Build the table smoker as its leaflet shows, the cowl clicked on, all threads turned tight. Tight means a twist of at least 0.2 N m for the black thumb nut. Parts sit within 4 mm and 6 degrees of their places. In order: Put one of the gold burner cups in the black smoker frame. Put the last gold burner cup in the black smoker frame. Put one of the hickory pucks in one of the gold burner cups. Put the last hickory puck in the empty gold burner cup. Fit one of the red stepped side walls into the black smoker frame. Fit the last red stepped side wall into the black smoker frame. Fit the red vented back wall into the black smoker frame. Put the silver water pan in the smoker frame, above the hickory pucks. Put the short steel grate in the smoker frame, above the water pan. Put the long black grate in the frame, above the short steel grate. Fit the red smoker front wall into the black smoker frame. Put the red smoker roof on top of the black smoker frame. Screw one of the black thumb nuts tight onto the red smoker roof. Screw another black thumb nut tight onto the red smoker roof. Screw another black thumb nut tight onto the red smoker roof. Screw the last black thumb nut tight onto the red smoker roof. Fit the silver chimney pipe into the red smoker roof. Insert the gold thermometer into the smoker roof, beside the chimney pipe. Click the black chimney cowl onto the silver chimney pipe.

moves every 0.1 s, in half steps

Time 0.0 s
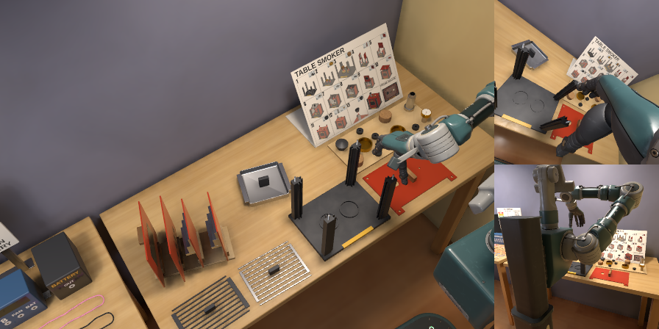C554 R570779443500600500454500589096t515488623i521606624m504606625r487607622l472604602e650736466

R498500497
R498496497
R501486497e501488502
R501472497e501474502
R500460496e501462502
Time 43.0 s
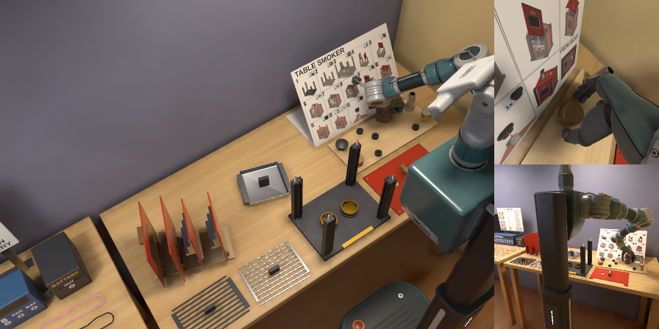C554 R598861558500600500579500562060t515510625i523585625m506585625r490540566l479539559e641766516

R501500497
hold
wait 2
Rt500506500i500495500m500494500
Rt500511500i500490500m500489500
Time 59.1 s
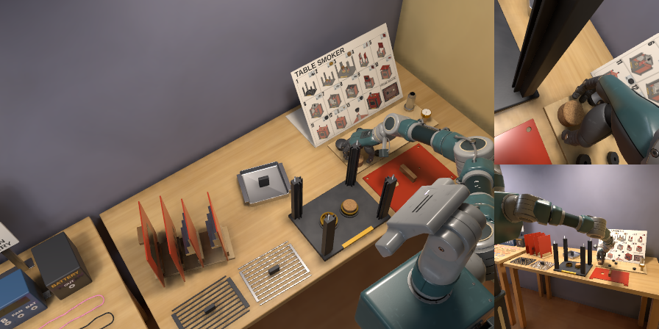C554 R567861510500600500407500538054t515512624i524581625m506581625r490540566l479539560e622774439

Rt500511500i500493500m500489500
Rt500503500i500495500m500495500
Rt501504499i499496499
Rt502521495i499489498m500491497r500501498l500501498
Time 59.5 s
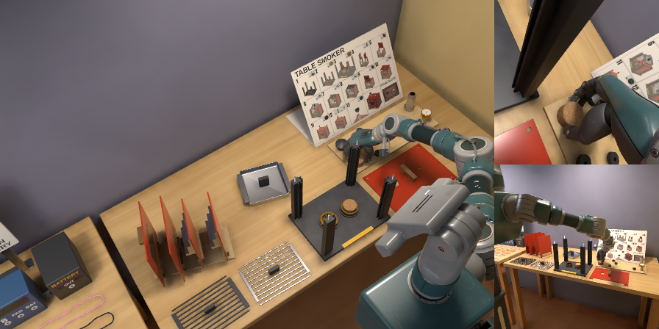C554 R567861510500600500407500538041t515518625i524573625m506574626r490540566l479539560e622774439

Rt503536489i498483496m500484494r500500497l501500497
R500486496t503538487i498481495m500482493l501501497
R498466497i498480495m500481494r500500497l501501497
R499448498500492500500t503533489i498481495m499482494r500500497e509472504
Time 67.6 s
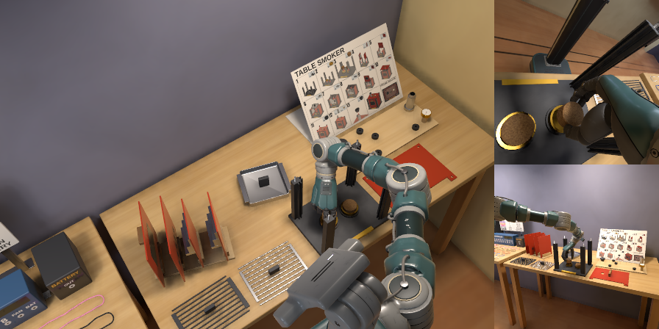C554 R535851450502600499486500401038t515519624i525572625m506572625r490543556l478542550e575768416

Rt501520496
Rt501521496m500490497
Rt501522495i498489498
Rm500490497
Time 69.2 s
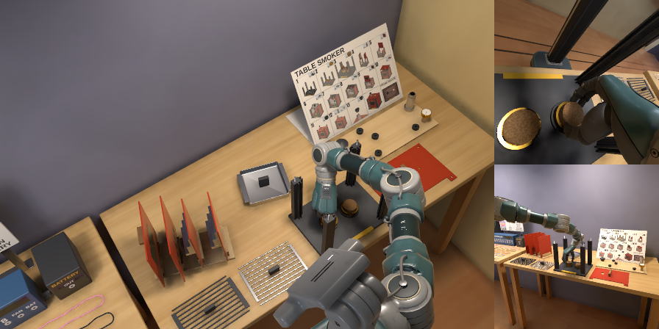C554 R535857450502600499486500401038t515519624i525572625m506572625r490543556l478542550e572772415

R500508496
hold
Rt502518496i498491498
hold
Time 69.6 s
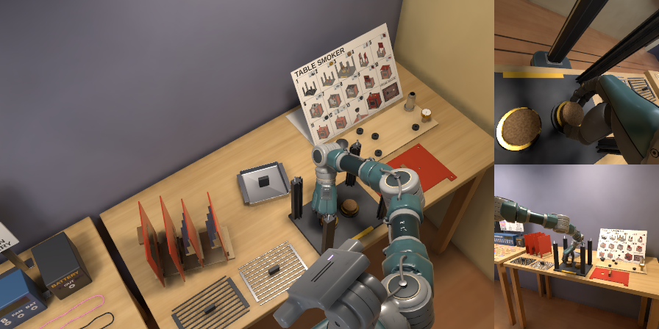C554 R535858450502600500486500401038t515519624i524572625m506572625r490543556l478542550e571772415

hold
Rt501509499i499495499m500496499
R498496497t499500500i501500500m500499500
Rt500499500i500501500m500501500
R499496498t500499500i500502500m500502500
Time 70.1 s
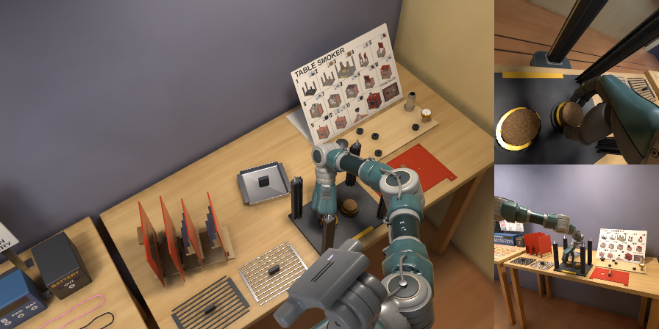C554 R535858450502600499486500401041t514517625i525573626m506573625r490543556l478542550e571772415

R501494497t500499500i500502500m500503500
Rt500498500i500503500m500503500
Rt500493500i500509500m500508500r500499504l500499503
R500492496t500493500i500509500m500509500r500499503
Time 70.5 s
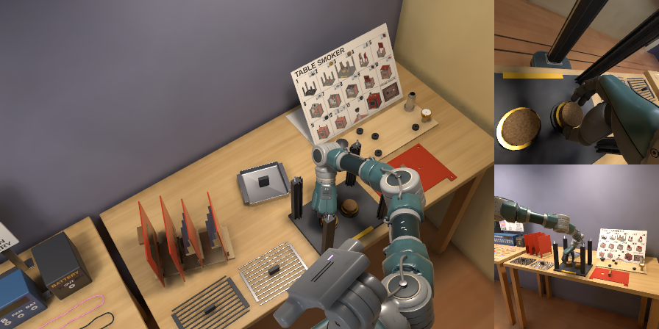C554 R535857450502600500486500401048t514514625i524577626m506578626r490543556l478542551e572772415

R501476497i499507500r500498507l501498506
R501454497t501498500r500499504l500499503
R501430497e522464505
R500410496r500500502l501499503e525454506
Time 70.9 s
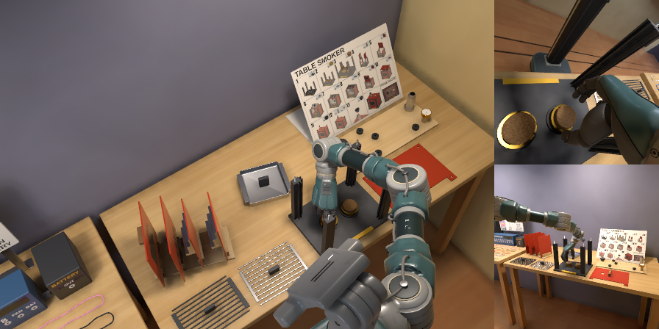C554 R535849450502600500486500401060t515509625i523584626m506584625r490541562l478540556e576767416

R501394497e529452501
R501386497r500500502l501499503e528454499
R501384497r500500502e522456500
R500384496e515458502
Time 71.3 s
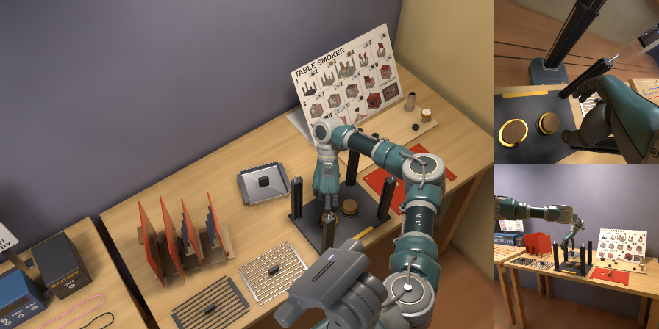C554 R535826450502600500486500401060t515509625i523584626m506584625r490541565l479539559e582757415

R498384497e510458501
R495388496e508464497
R479402492499506498500e495468503
R456426487499514498500e484478505
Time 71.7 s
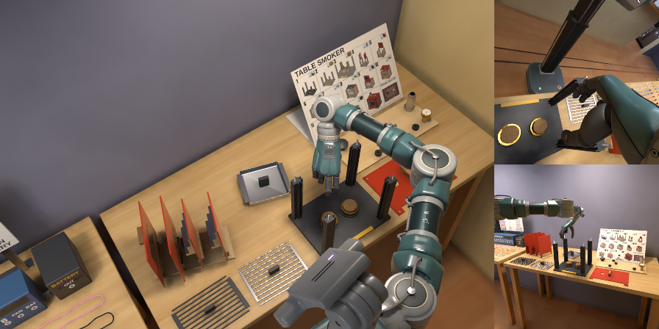C554 R534803450502600500484500401060t515509625i523584626m506584625r490541565l479539559e585749415

R423456483500524500500e470490512
R399484479498532501500e462500515
R387500475498536501500e457504515
R386500473501536502500e457504511
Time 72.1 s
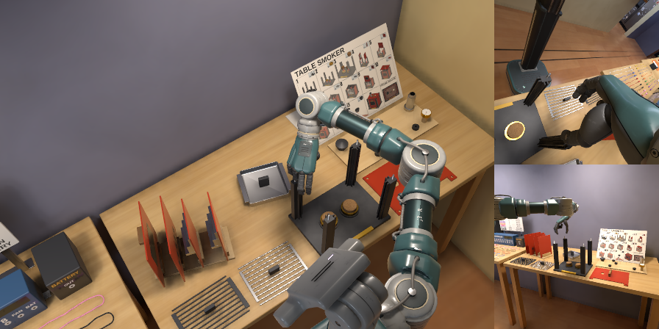C554 R515798447502600499464499407060t515509625i523584626m506584625r490541565l479539559e577747418

R386500473501536502500e457504511
R387498475501536502500e453502508
R387500475501536502500e452504509
R387500475501536502500e449504509
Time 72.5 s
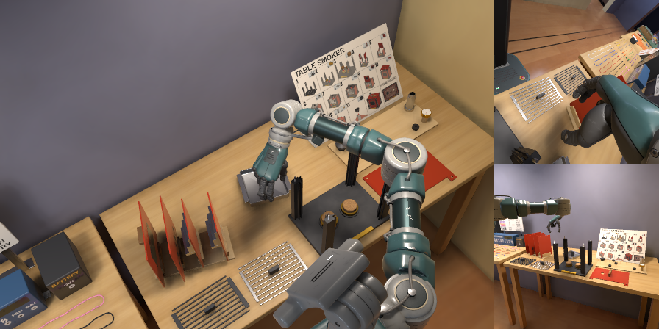C554 R491798442502600499442500419060t515509625i523584626m506584625r490541565l479539559e567748420

R386500473501536502500e447502505
R384502474502536503500e441498504
R385504476502536503500e442496501
R387504475501536502500
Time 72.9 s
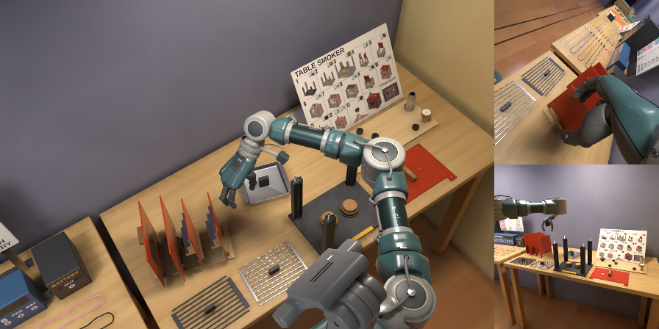C554 R467798438501600499423500436060t515509625i523584626m506584625r490541565l479539559e555747421

R387506475501536502500
R387510475503536501500
R388516476503536501500
R393520478504536502500e425496486
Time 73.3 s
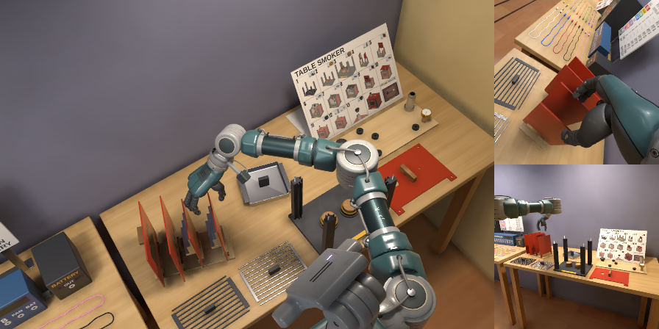C554 R447800434501600499411500455060t515509625i523584626m506584625r490541565l479539559e540747420

R409530480504532502500e429500486
R428532484504526502500e441504485
R456534490501518502500e462512489
R478528495501512502500
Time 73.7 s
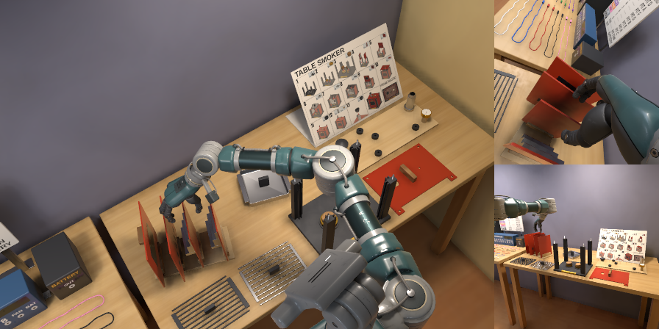C554 R428806430500600499403500476060t515509625i523584626m506584625r490541565l479539559e528747417

R493518497
hold
hold
Rt500502500i500498500m500497500
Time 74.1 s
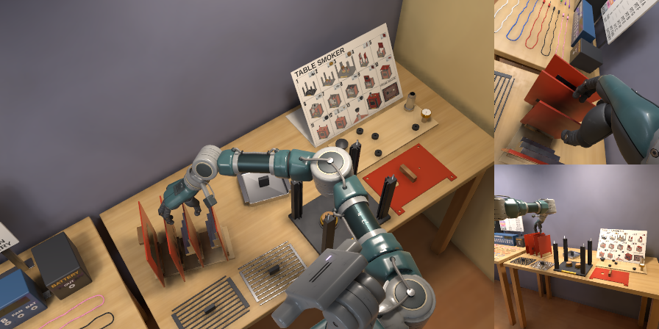C554 R427809430500600500402500478060t515509625i523584626m506584625r490541565l479539559e528748416

Rt500508500i500492500m500491500
Rt500512500i500489500m500488500
Rt500511500i500488500m500488500
Rt500509500i500494500m500494500
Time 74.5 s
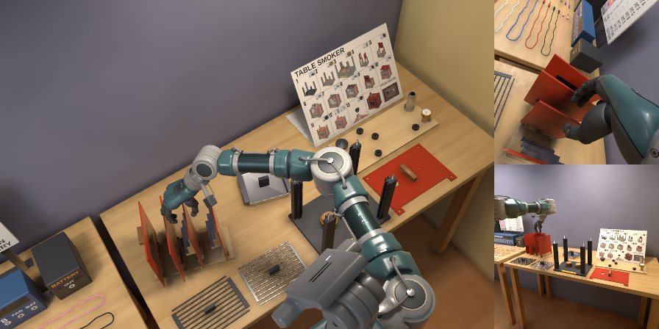C554 R427809430500600500402500478036t515521625i523572626m506571626r490541565l479539559e528748416

Rt500503500i500496500m500496500
Rt500499500m500499500
Rt500504499i500496499m500496499
Rt500502500i500499500m500500499
hold
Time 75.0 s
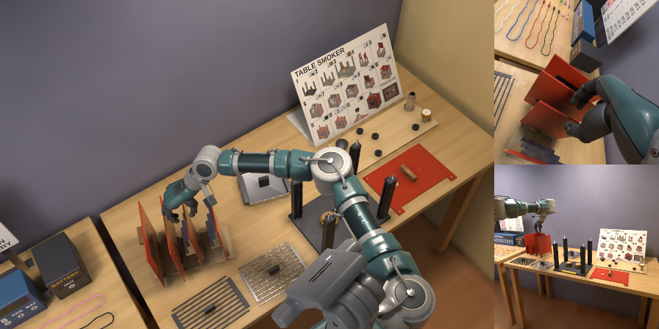C554 R427809430500600500402500478028t515525624i523568625m506568625r490541565l479539559e528748416

Rm500502500
hold
hold
R501510502
R501524509502498499500
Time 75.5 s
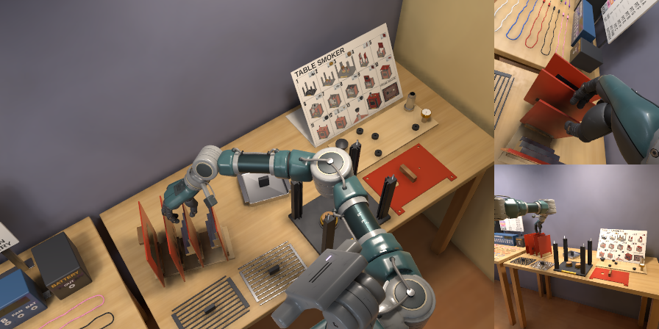C554 R428810431500600500402500478030t515524625i523569626m506570625r490541565l479539559e528748416

R501536509
R500542504
R501538497
R501528497
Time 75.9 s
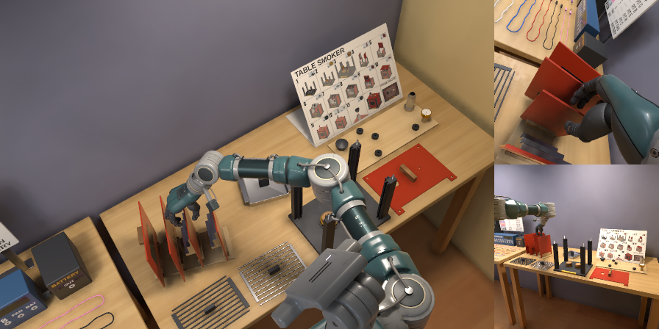C554 R428818433500600500403500477030t515524625i523569626m506570625r490541565l479539559e526753416

R500514496
hold
hold
hold
R501498497t500506500i500494500m500496501
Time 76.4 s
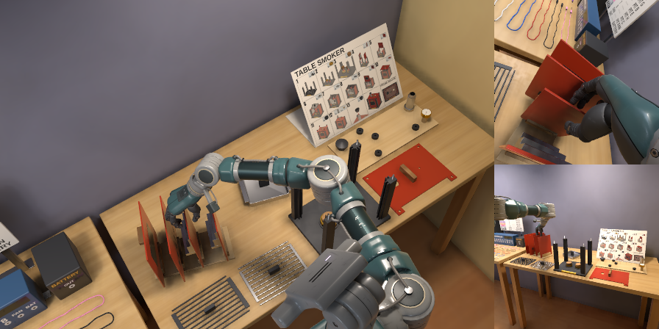C554 R428819432500600500403501477030t515524625i523569626m506570625r490541565l479539559e526755416

hold
Rt500506500i500494500m500496501
Rt500505500i500494500m500494500
Rt500505500i500494500m500494500
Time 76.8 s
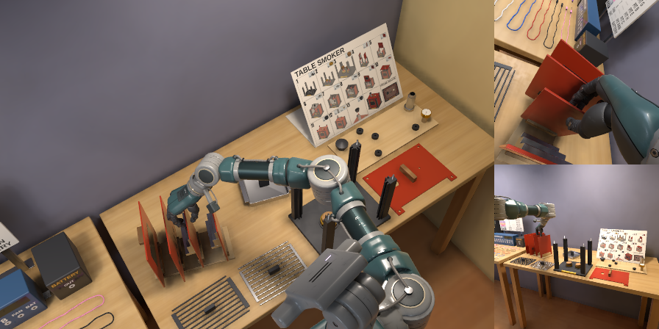C554 R428819433500600500403501477015t515532625i524561626m506563626r490541565l479539559e526755416

Rt500505500i500494500m500494500
Rt499505500i500493500m500494500
Rt499505500i500493500m500494500
Rt500505499i500494499m500494499
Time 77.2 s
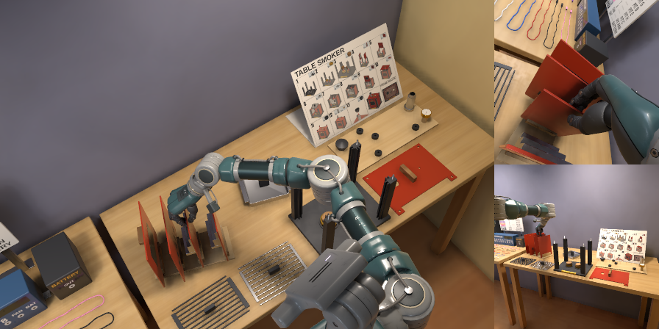C554 R428819433500600500403500477003t515537625i524554627m506556626r490541565l479539559e526755416

Rt500506499i500497499m500494499
Rt502515494i498491496m500493496r500500499
Rt504530486i496484493m499488493r500500497l500500498
Rt506540476i494478489m498482488
Rt506539477m498483489r500500497l501500497
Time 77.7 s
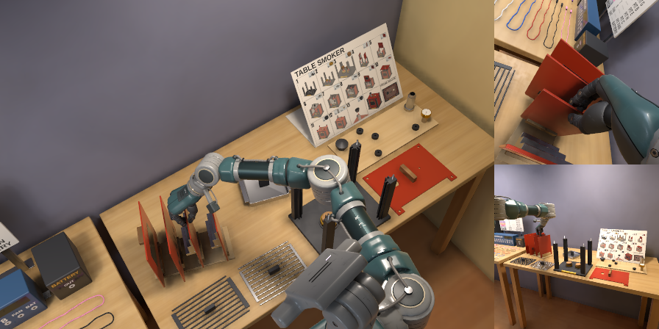C554 R428820433500600500403501477000t515540624i526552626m506553625r490541563l479539558e526755416

Ri492478489r500500497l501501497
Rm498482489
Rr500500497l500500498
Rl500500498
Rt506538478r499501497l500500498
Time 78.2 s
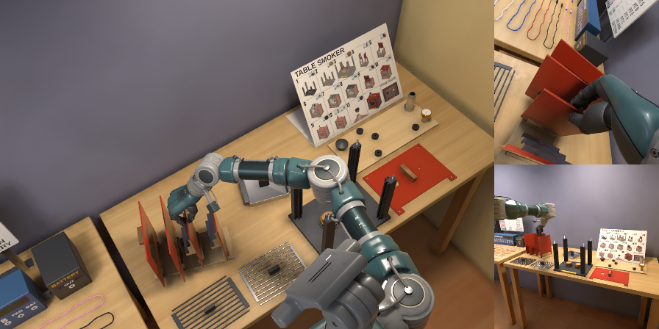C554 R428820432500600500403500477000t515540624i524553626m506553625r491541559l479539554e526755416

Rl501499500
hold
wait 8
R501476497
R501452497e501474502
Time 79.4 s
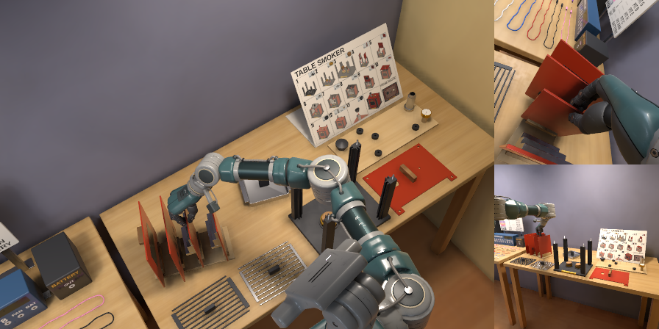C554 R428819433501600500403501477000t515540624i524553626m506553625r490541558l479538554e527754416

R500424496e499456503
R501406494e501454502
R504390495e507446500
R511388498e507446500
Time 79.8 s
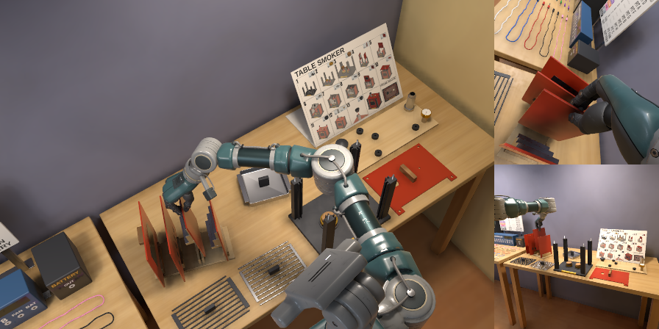C554 R428800432500600500403500477000t515540624i524552626m506553625r490541558l479538554e528744417

R516386499e515442498
R523386499
R536390501
R548396500
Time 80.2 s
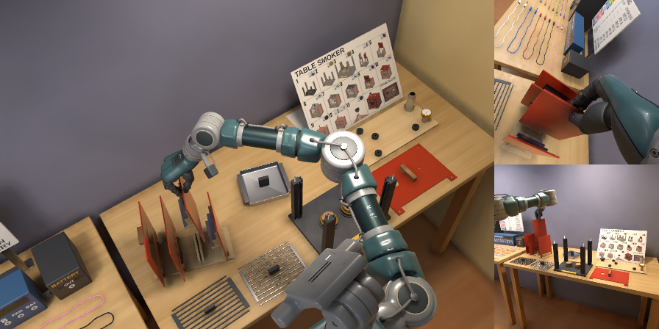C554 R433777433500600500403500477000t515540624i524552626m506553625r490541558l479538554e534732417

R560404502e548456500
R569414504500504500500e555458501
R562436504500516500500e561466499
R548458500500530500500e554470496
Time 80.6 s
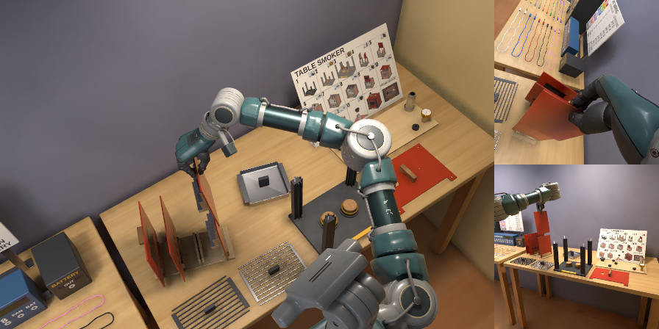C554 R446760434500600500402500482000t515540624i524552626m506553625r490541558l479538554e546724417

R535474499500538500500e551472494
R532478498500540500500e547472492
R533480500500540500500e543470489
R536482501500538500500
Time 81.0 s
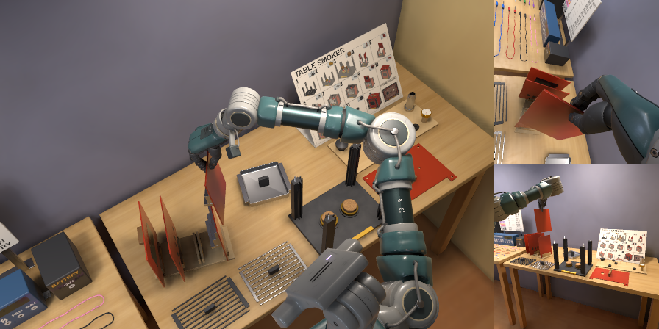C554 R454756435500600500401499510000t515540624i524552626m506553625r490541558l479538554e557717415

R536482501500538500500
R535484499500540500500
R533486500500540500500
R535488499501538502500
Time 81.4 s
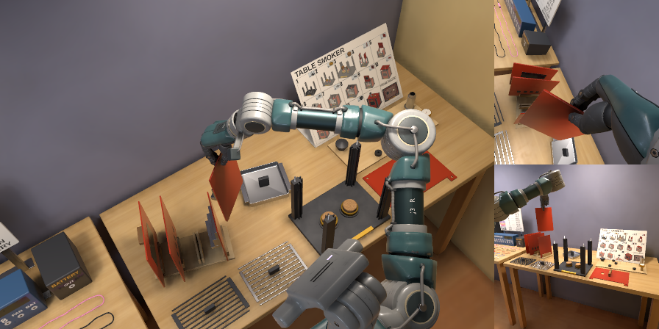C554 R461753436499600500407499538000t515540624i524552626m506553625r490541558l479538554e565712412

R536488501501538502500e531476482
R538488500500540500500
R536488501502540499500
R536492501502540499500
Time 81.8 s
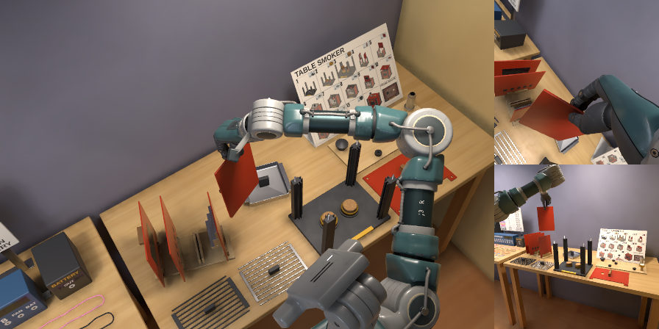C554 R469751437498600501422498562000t515540624i524552626m506553625r490541558l479538554e571707408

R536494501500538500500
R538494500500538500500
R538494500502540499500e514480484
R538494500502540499500e511478484
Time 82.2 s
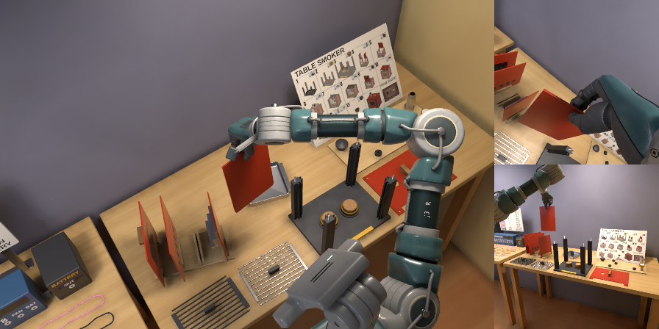C554 R477750437498600502442498582000t515540624i524552626m506553625r490541558l479538554e575704405

R537494498502538499500
R537496498500538500500
R536498501500540500500
R536498501502540499500
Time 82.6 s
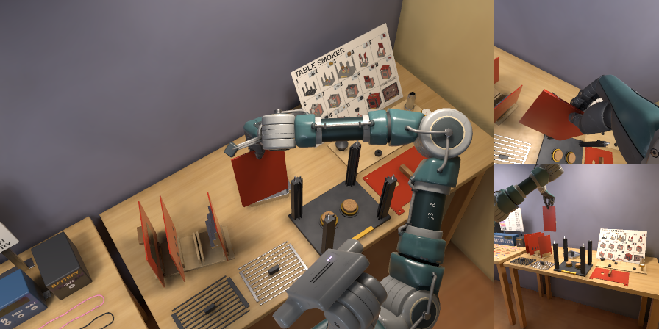C554 R485750438499600502468497595000t515540624i524552626m506553625r490541558l479538554e577701403

R536496501502540499500
R538496500502538499500e502486489
R538498500502538499500e501486490
R538498500502538499500e499488491
